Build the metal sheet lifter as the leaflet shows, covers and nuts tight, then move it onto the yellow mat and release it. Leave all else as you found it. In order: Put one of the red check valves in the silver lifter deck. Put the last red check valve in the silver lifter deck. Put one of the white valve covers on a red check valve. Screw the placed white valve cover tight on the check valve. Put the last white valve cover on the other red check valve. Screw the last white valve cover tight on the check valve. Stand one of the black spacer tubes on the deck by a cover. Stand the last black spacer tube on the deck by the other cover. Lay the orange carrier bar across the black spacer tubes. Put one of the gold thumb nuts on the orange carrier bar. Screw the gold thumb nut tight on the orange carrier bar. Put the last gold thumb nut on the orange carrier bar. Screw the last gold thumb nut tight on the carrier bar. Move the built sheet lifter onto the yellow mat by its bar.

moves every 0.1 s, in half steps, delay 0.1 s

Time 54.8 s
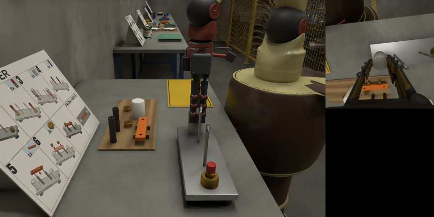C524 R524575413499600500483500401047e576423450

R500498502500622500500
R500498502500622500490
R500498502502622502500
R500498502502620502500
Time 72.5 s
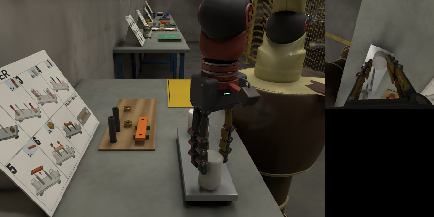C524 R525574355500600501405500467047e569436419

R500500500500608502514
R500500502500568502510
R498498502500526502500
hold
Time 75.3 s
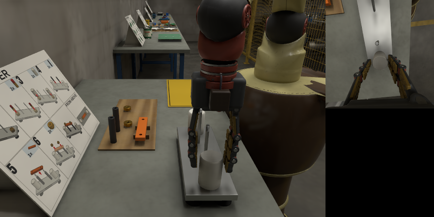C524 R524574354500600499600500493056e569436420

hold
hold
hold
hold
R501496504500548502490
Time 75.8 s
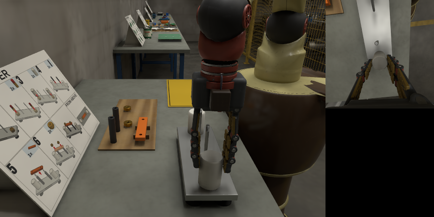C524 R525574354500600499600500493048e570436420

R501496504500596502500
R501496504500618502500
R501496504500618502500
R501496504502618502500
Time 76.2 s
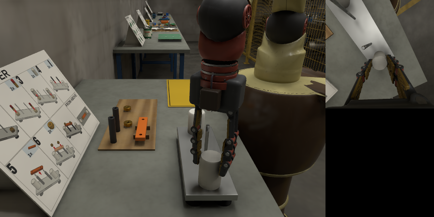C524 R524574355500600499581499442048e570436420

R503496503502618502500
R502496502502618502500
R502496502502618502500
R502496502502620502500
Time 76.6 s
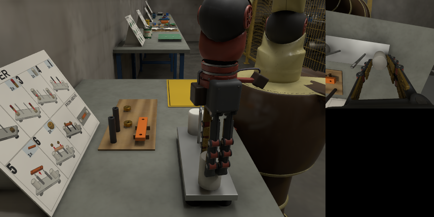C524 R524575355499600499508500400047e570436420

R502496502502620502500
R502496500502618502500
R502496500502618500500
R502496498500618500500
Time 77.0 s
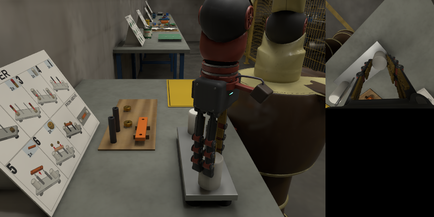C524 R524575355499600501429500429047e570436420

R502496498500618500500
R502496498500618500500
R500496498500610500514
R500496498500570500509
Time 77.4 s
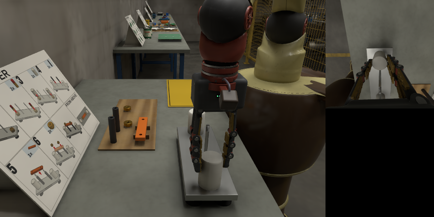C524 R525575355500600501400500508047e570437419

R500496498500528500500
hold
R500496502
hold
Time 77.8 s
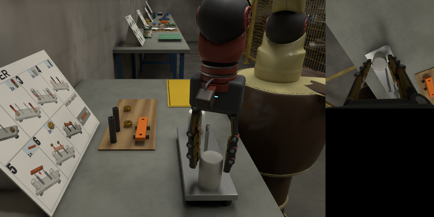C524 R524575355501600501408500539056e569437419

R503496503498492500500
R503496503498452500500
R500496502500408500500
R500496502500386500500
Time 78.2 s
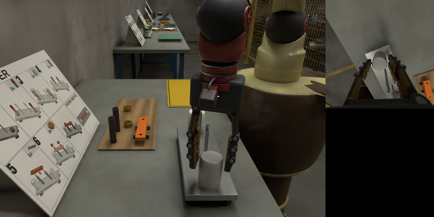C524 R525575355500600501403500526057e569437419

R500498502500382500500
R501496504498380498500
R501496504498380498500
R501496504500382498500
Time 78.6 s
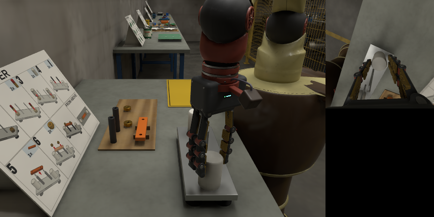C524 R524575355499600501417500444057e570436419

R502496502500382500500
R502496502498382500500
R503496503498382498500
R501496504500382498500
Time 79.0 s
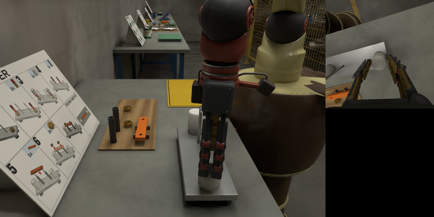C524 R524575354499600500489500401057e570436420

R500496502500382500500
R500498502498382500500
R502496502498382500500
R501496504500382498500
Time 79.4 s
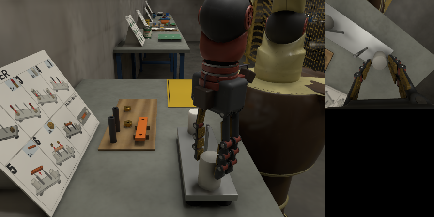C524 R524575354499600499569500427057e570436420

R501496504500390500483
R500498502500430500500
R502496502500474500500
hold
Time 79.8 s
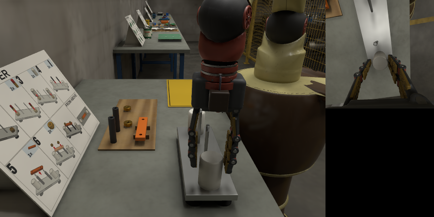C524 R524575355500600499600500491056e570436420

R501496504498500500500
hold
hold
hold
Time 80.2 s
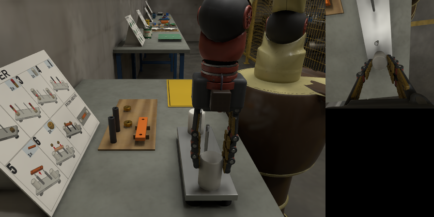C524 R525575354500600499600500493047e570436420

R501496504500500500490
hold
hold
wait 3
R501496504500550500500
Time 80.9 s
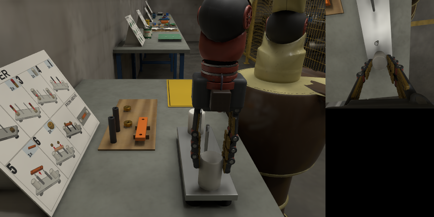C524 R525575354500600499600500493047e570436420

R501498504500598500500
R501498504502620500500
R501498504502620500500
R500498502502622502500
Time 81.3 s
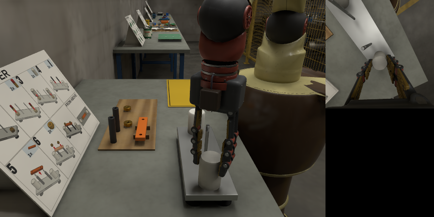C524 R524575355500600499580500441047e570436420

R502498502502622502500
R502496502502622502500
R502496502502620502500
R502496502502620502500
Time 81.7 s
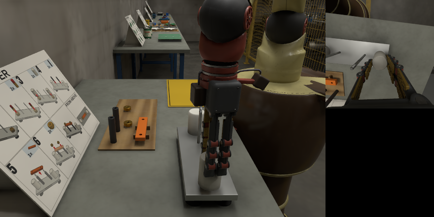C524 R524575355499600500504500400047e570436420

R502496500502622502500
R502496500502622500500
R502496500500618500500
R502496498500606500500
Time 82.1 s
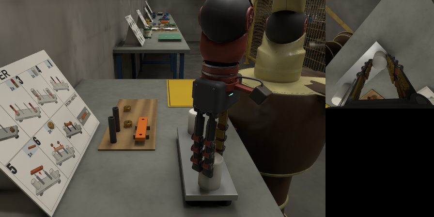C524 R524575355499600501425500433047e570437419

R500496498500592500500
R500496498500578500500
R500496498500566500500
R500496498500556500500
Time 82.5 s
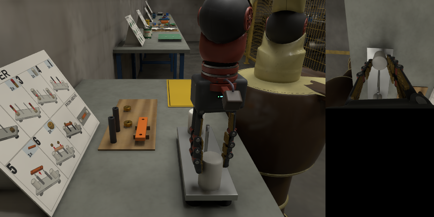C524 R525575355500600501400500496047e570437419

R500496498500548500500
R500496498500540500500
R500496498500532502500
hold
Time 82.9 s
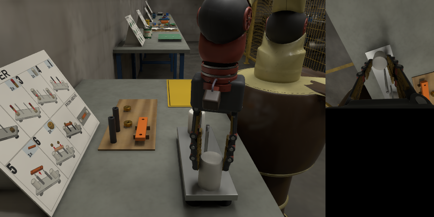C524 R525575355501600501405500531047e569437419

R498496500498508500500
hold
hold
R500496502500502500515
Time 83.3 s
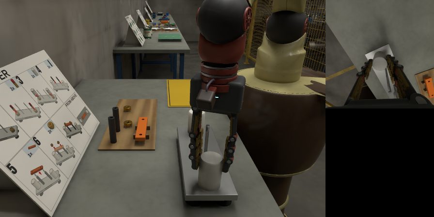C524 R525575355501600501407500538047e569437419

R500496502500502500511
hold
hold
hold
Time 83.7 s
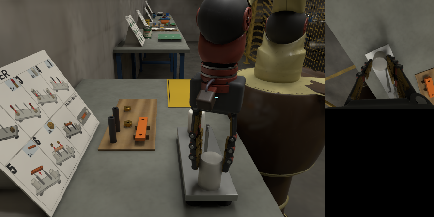C524 R525575355501600501408500538048e569437419

R500496502
R500494502
R502476502
R503454503
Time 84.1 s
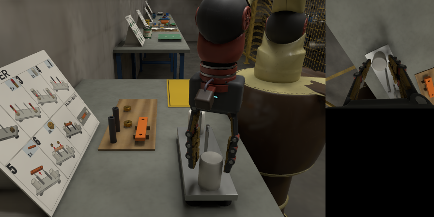C524 R524575355501600501408500539058e569437419

R501436504
R495430507498500500492
R477436524500506500500
R456450542500512500486
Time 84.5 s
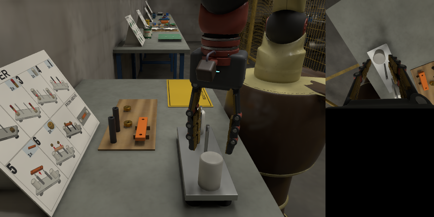C524 R524562355500600500408500539058e572432424

R437464559500516500500
R427474567500518500482
R424482572502520500500
R424490572502520502489
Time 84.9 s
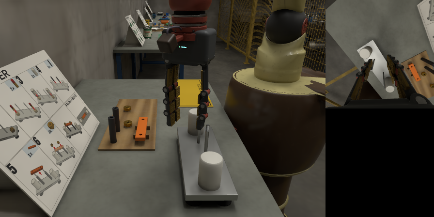C524 R510556368501600500413501550044e570429431

R424494572502520502500
R424498574500520502500
R422502575500520502500
R422506575500520502500
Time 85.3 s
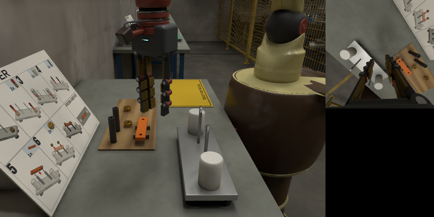C524 R493555383501600500422501562038e563429437

R424510572500520502500
R424512572500520502500
R426518572502520502500
R425524570502520502500
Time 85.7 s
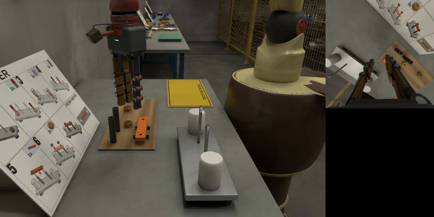C524 R477558398501600500432501573038e554432441

R431534567500518502500
R439542559500516502500
R460544542500512502500
R480538523
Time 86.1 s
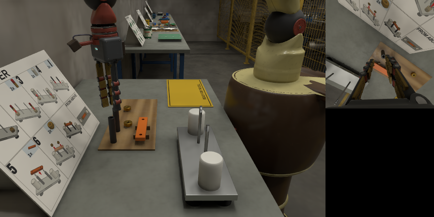C524 R462566410502600500442501581038e543438445

R493520508500502502500
hold
R502496502
R503498503
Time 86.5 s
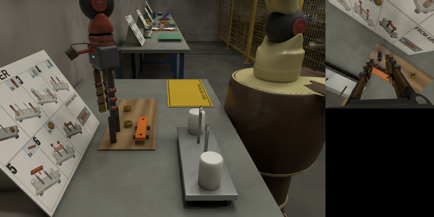C524 R461570412501600501443500582038e540441445

hold
hold
R502510502500500500503
R505522503500500500495
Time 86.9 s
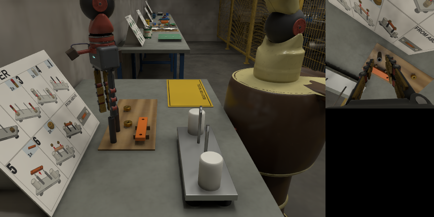C524 R461571412501600501443500582038e540441445

R505534503
R501536504500500500493
R501530504
R500520502
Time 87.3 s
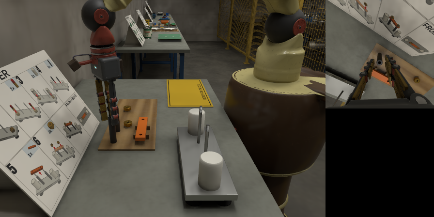C524 R461578412502600501443500582032e537445444

R502508502
hold
hold
R503496503498500500479
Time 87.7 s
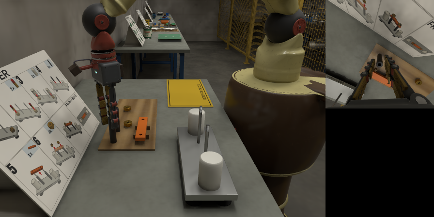C524 R461580412501600501443500582031e536446443

hold
R501496504500500500500
hold
hold
